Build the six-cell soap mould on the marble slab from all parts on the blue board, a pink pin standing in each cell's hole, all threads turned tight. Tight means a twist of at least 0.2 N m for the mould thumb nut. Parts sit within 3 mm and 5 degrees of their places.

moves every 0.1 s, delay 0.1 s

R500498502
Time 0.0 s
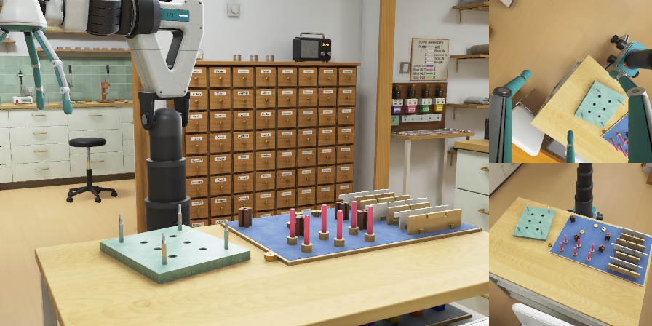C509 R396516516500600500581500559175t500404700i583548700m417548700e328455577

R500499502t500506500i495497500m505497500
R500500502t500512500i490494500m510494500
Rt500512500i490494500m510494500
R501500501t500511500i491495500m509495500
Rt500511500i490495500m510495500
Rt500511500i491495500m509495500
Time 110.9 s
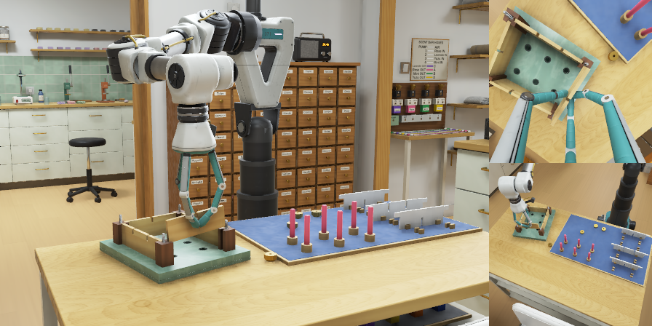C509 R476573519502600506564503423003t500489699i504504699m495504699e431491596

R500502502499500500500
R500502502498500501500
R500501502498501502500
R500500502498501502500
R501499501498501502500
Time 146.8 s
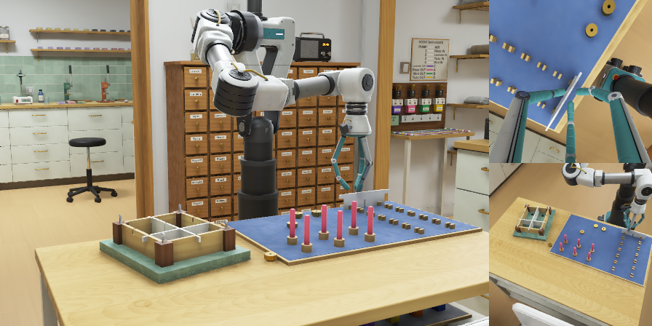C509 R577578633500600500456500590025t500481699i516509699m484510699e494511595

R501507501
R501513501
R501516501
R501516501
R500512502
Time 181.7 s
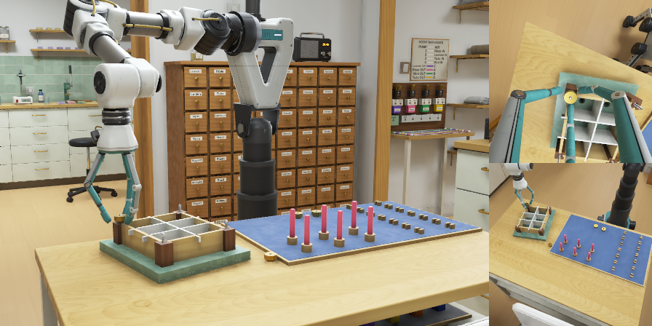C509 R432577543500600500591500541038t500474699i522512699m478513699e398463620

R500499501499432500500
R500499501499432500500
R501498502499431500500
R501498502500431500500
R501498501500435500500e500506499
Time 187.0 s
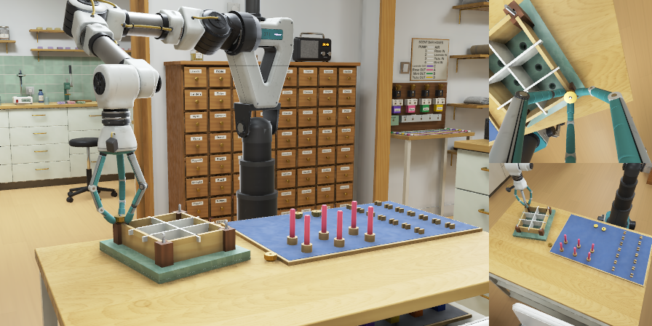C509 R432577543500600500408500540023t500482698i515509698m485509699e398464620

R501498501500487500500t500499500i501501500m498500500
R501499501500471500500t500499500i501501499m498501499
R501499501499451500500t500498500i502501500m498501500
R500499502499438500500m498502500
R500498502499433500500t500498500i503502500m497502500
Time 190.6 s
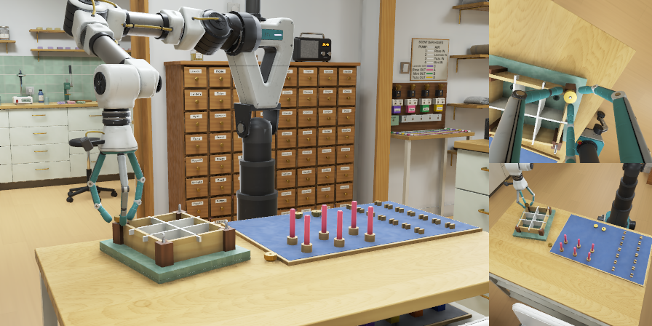C509 R432577543500600500461500592037t500475699i522513700m479512699e398463620

Rt500503499i495497499m505497499
Rt500508497i489494496m511493496
R500499501t500512495i484491493m515491494
Rt500513496
R500498501500505500500i485490494
R500498501500514500500t500507499i491493497m509495498
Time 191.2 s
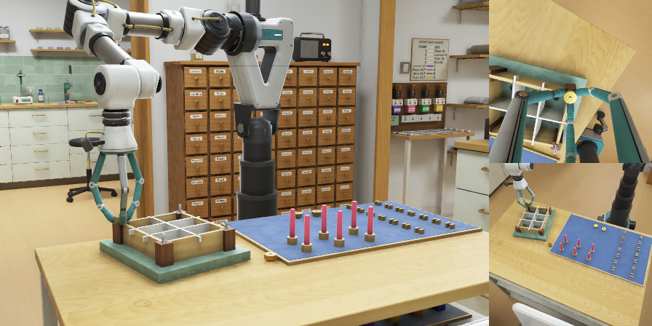C509 R432577543500600500461500592022t500482698i515509699m485508698e398464620

R500498501500530500500m509495497
R500498501500547500500m509494497
R500498501500560500500
R500498501500566500500
R500498501500568500500
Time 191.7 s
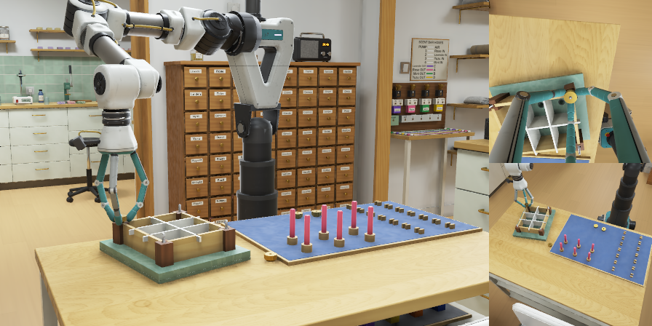C509 R432577543500600500509500600022t500482699i516508699m486509699e398464620

R500498502500568500500
R500498502500568500500t500509497i488493495m510492496
R500498502500568500500t500510497i486492495m511490496
R500498502500568500500m511490495
R500498502500568500500
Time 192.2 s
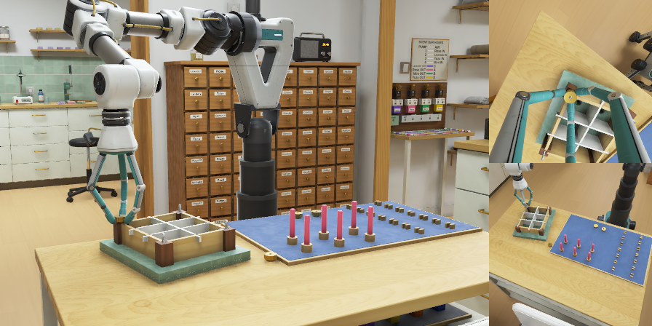C509 R432577543501600500590500543022t500483699i516508699m486509699e398463620

R500499502501568500500m512491495
R500499501501568500500t500507498i491494497m509493497
R500498502500569500500i490494496m510493496e500507498
R500499502500569500500i490494497m508493497
R500499502500568500500i489494496m509491496
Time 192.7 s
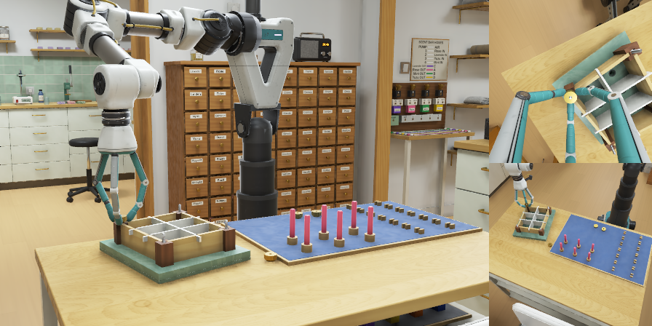C509 R432577543500600500583500445022t500483699i516508699m486509699e398463620

R500499502500568500500t500509497i488493496m510491496
R501499502500568500500
R501499502500568500500i486495495
R500499501500568500500i483500495m511490495
R500498500500568500500i481504496m512489495
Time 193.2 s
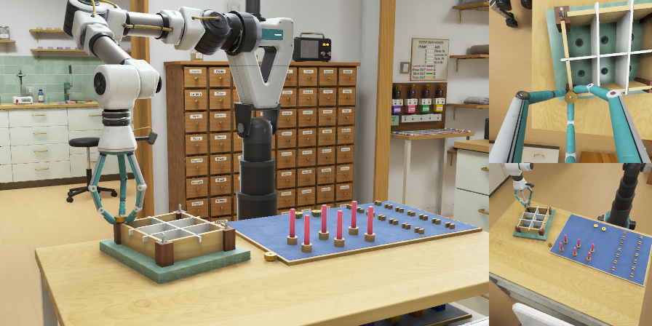C509 R432577544500600500495500400023t500484698i519502698m485509699e398464620

R500498500500569500500t500508498i478508496m515487494
R499498500500569500500t500506498i483509497m514488494
R499499501500569500500t500508498i481508496m513484494
R499499502500568500500t500510497i481505495m512479493
R500499504500568500500i485501496m510476493
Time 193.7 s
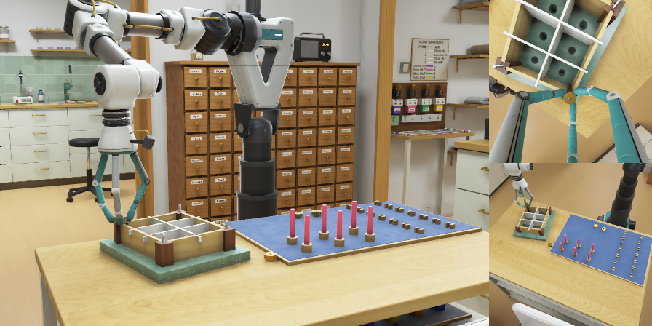C509 R432577543500600500412500453023t500482699i513508698m487515699e398464620

R501499504500568500500i494492497
R503498504501556500500i502491500m503475494
R504498504501535500500i503491500m499475495
Ri500489498m505489496
Ri500488498
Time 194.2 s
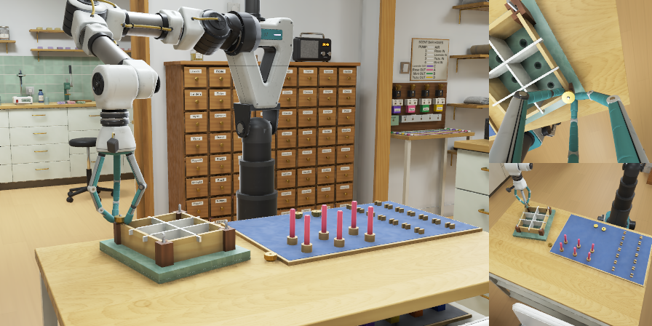C509 R431577543500600500408500539019t500479699i507512697m495513697e398463620

hold
Ri500486498m502488497
R504498502499497499500t500507498i499494499m501494499
R504498502499493499500t500500501i499500500m499500500
R504498501500490499500t500499500i500501500m499500500
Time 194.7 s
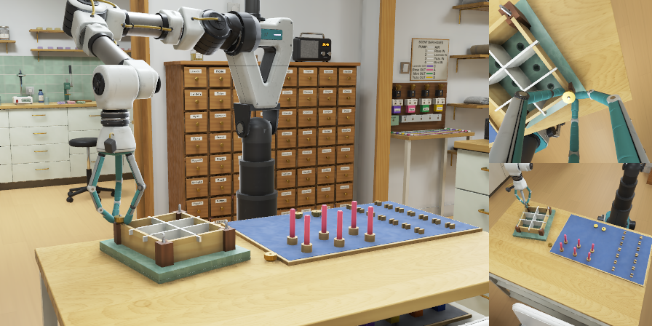C509 R431577543500600500409500542020t500480699i508511698m496514697e398463620

R503499501500490500500t500498500i502500500m498500500
R503499501500479500500t500497500m498500500
R502499501500460500500t500497500i503499500m497500500
R502498501500443500500t500495500i510500501m488500502
R501498501500434500500t500497500i512499501m485501502
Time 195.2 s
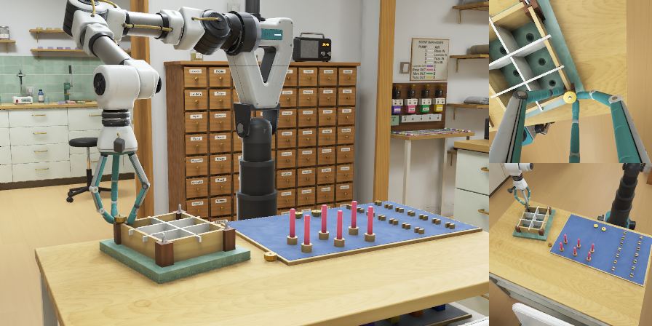C509 R432577543500600500401500517027t500476700i510515698m494517697e398463620

R500499502500432500500t500499500i512498501m484497502
R500499502500431500500t500501500i505499501m493497501
R500499502500431500500i500499501m499497501
R498499504500431500500t500502500
R494499507500431501500i499500500
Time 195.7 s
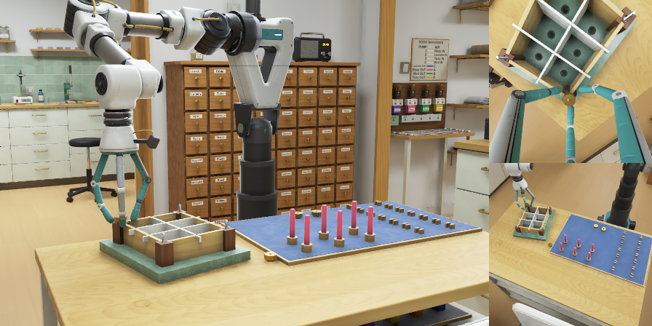C509 R434577542501600499434500425040t500474700i523513700m477514699e399464620

R494499506500430500500
R500500503500430500500i501493499e500508498
R503500503501430501500i501492500
R502499503500430501500t500499500i503494500
R501498502500431500500i501499500
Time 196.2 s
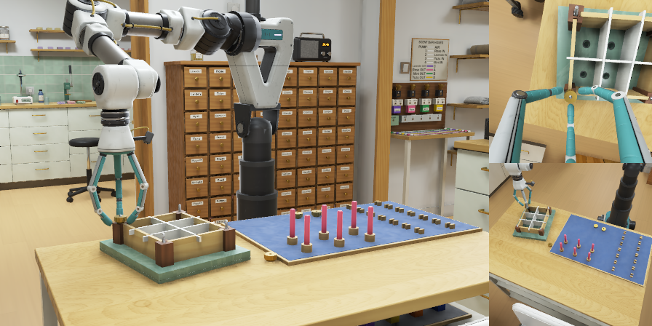C509 R432577543501600500532500405037t500475700i521513699m478513700e398464620

R500498501500431500500i501500500
R500498501500431500500
R500499501500431500500
R500499502500431500500
R499499503500431501500i504495501
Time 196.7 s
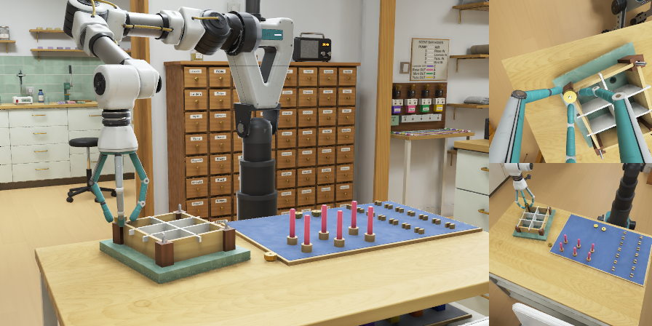C509 R432577543501600500598499480039t500474700i518518699m478513700e398464620

R498499504499431501500i508491501
R501499503500431500500i502498500m504504499
R503499504500431500500i500500499m505505499
R503499504500431500500i499501500m503507500
R501499502500431500500
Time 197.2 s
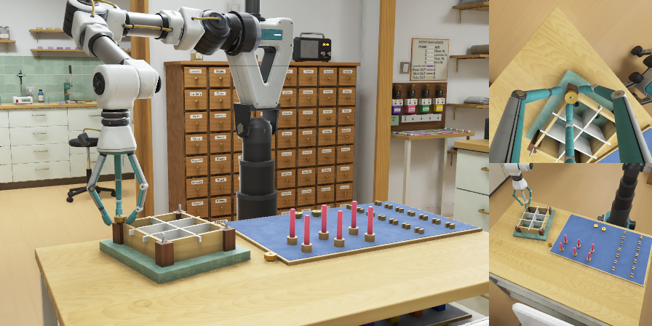C509 R432577543500600500567500575038t500474700i523512699m478511699e398464620

R500498501500431500500m500501501
R500499501500431500500
R500498501499443500500
R500499502500465500500
hold
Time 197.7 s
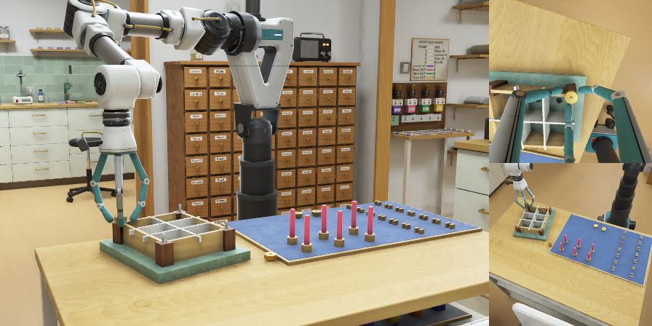C509 R432577543500600500472500596039t500474700i522513700m475507700e398464620

R498499503m503507500
Rm503508500
Rm503509500
Rt500501500i499500500m504510500
R498498503m505511500
hold
Rm505512501
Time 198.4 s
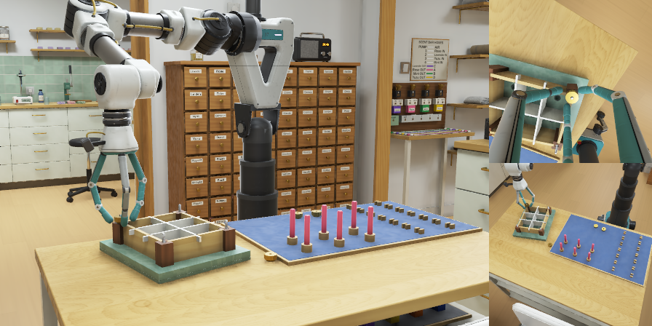C509 R433577543501600500460500592037t500475700i522513700m476505699e398464620

R500498502
Rm499498501
R501494501m499496500
R500488501m499496500
R499479501
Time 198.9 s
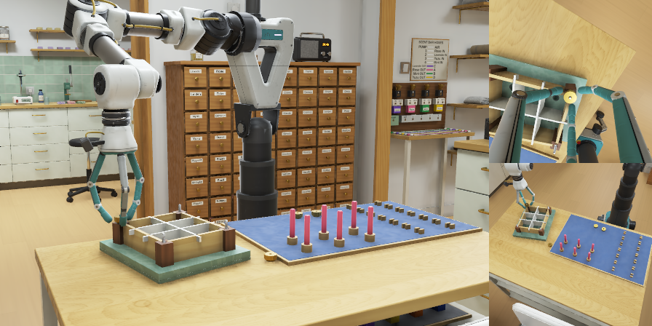C509 R432577543500600501460499592037t500475700i521513700m480514700e398464620

R497471500
R496471499500509500500e496496506
R496480498500525500500
R495491497500541500500
R494498497500550500500
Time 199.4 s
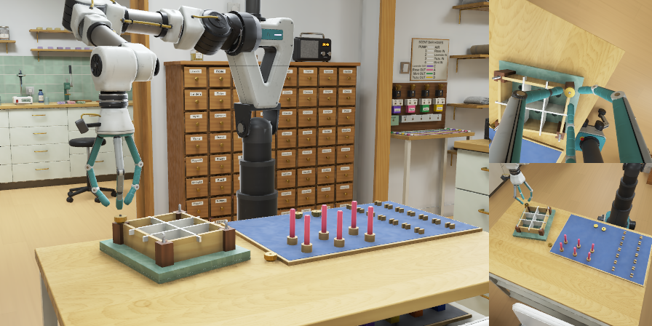C509 R431567543500600500470500595037t500475700i521513700m479513700e397460622

R494500497500553500500
R493501497500554500500
R493502497500554500500
R494504497500555500500
R495508497500547500500
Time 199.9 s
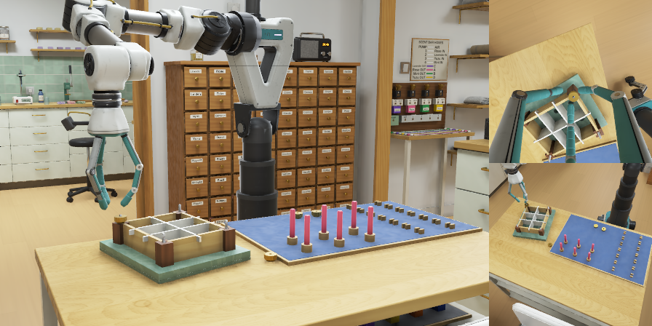C509 R428568541500600500546500589037t500475700i521513700m479513700e397461622

R495516497500533500500
R495522498500518500500
R497522499
R499515501
R500508501
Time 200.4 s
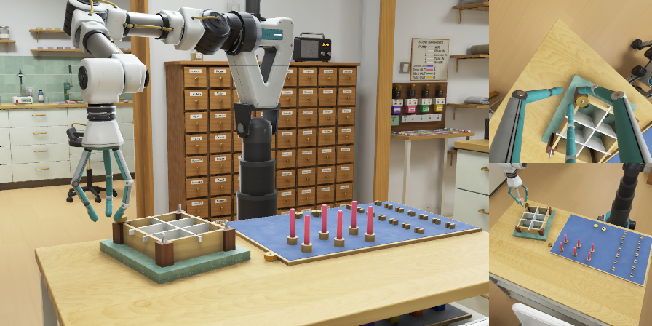C509 R425575539501600500582499558037t500475700i521513700m479513700e398464620

hold
hold
hold
R501503502t500503500i497498500m503498500
R502506503t500509500i493495500m507495500
R502508503500500501500t500504500i498499500m502498500
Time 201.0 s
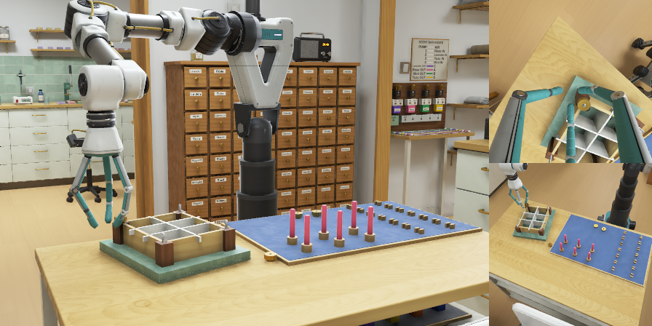C509 R425578539501600500582499558035t500476700i521512700m480512700e399465619

R503505503t500506499i493496498m507495498
R503502503t500503500i498499500m502499500
R503500503t500505500i496498500m504498500
R503499503t500504500i498499501m503499501
Rt500503499i497498499m504498499
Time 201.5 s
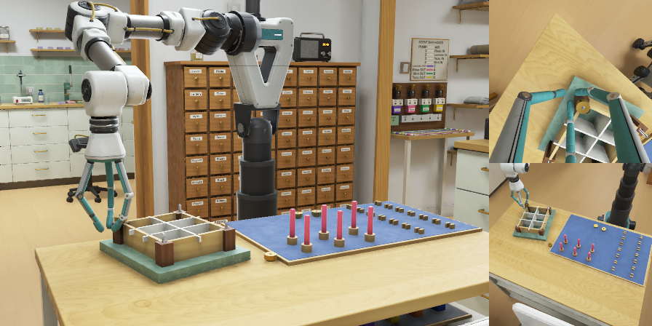C509 R426581539500600500582500558018t500485699i514508699m487508699e399467619

R500497501t500509497i488493496m511493496
R497494499t500514495i481490492m518489492
R497485498t500514495i481490492m517490492
R498476500t500494503i506504503m494504503
R500473501i506504503
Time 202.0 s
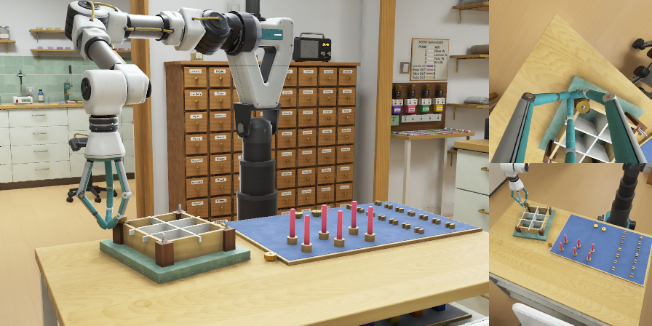C509 R426579539500600500582500558000t500494697i505502696m496502696e399466619

R500476502t500494502
R501484502
hold
R500495501
R500497501
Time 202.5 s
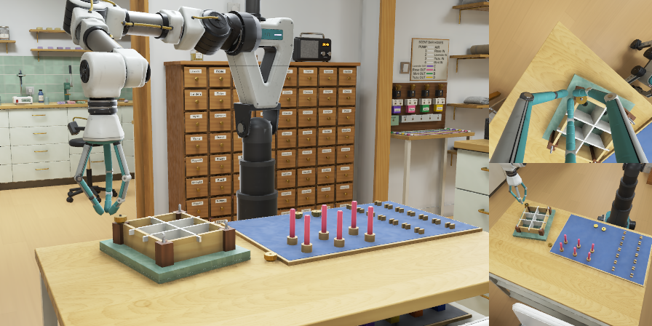C509 R426571539500600500582500558012t500487699i511506699m490506700e398463621

hold
hold
R500504502
R500510502
R500518501
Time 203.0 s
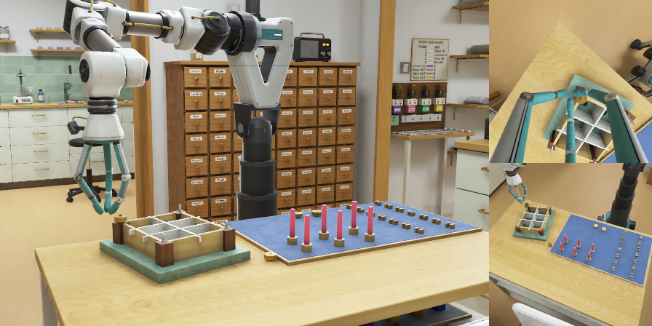C509 R426571539500600500582500558012t500487699i511506699m490506700e398463621

R501521501
R501519501
R501513502
R502506502
R503502504
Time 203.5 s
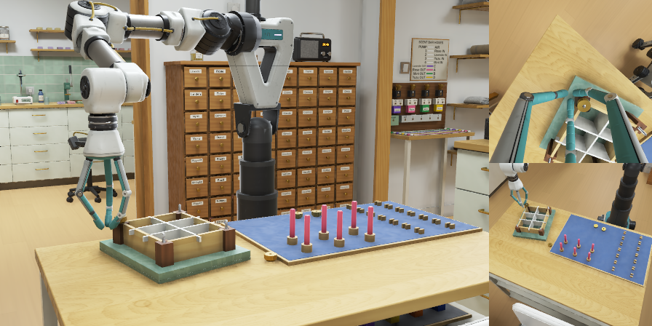C509 R426579539500600500582500558012t500487699i511506699m490506700e399466619

hold
R503499504
R503498503
hold
Ri500502500
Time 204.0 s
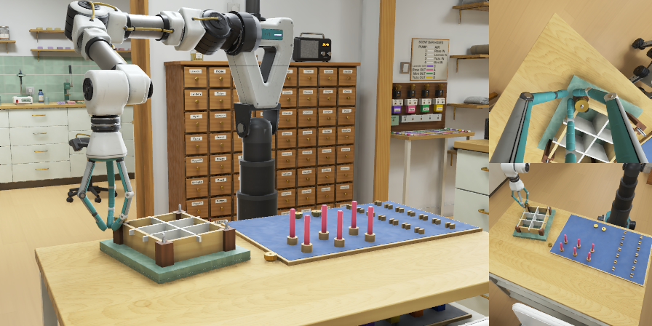C509 R427580540500600500582500558012t500487699i511505699m490506700e399466619

hold
Rm499501500
Ri499503501
hold
R501498502500501500500
R501498503500503500500
R501499503500506500500i499503500
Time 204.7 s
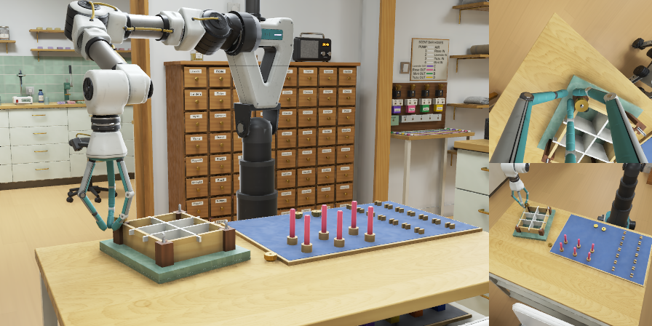C509 R427580540500600500582500557012t500487699i511505700m489506699e399466619

R500499503500507500500i498504500
R500499503500508500500
R500498503499507500500
R501498503499505500500
R501498502500503500500i499504500
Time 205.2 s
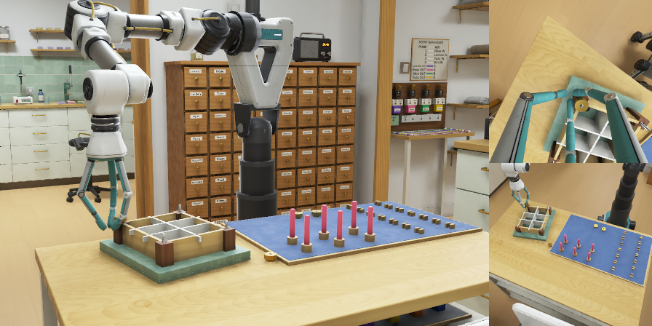C509 R427580540500600500587500549012t500487699i511505700m489506699e399466619

R501499502i499505500
hold
hold
hold
R499497501
R498495500
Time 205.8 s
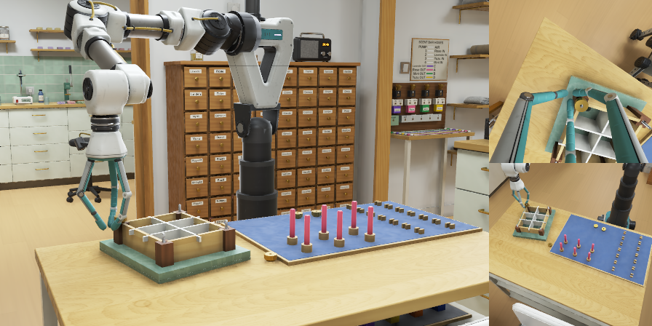C509 R427580540500600500588500547012t500487699i511506699m489506699e399466619

R497489500i499505500
R499482500
R500480501
R500482502i500499500
R500488501i501496500
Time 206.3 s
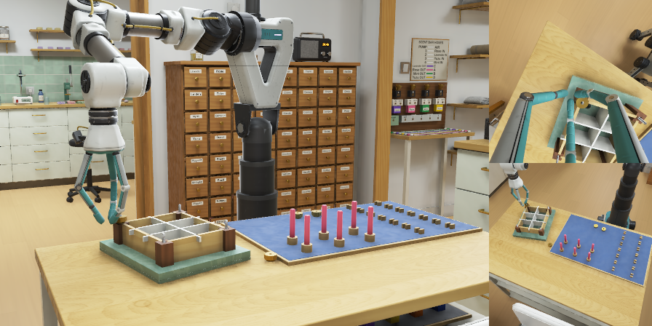C509 R426575540500600500588500547014t500487699i510510699m489506699e398464620

hold
R500497501
hold
hold
R501492502t500494500i505503500m495503500
R502485503499498500500t500488500i510505500m490506500
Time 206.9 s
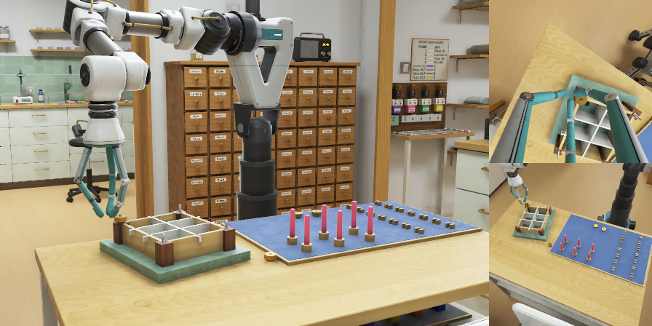C509 R426573540500600500588500547013t500487699i511507699m489506699e398463621

R504481503499486500500t500489500i510506500m490506500
R506481505500471500500
R507485505500456500500t500498500
R507487505500448500500i501500500
R507490505500444500500
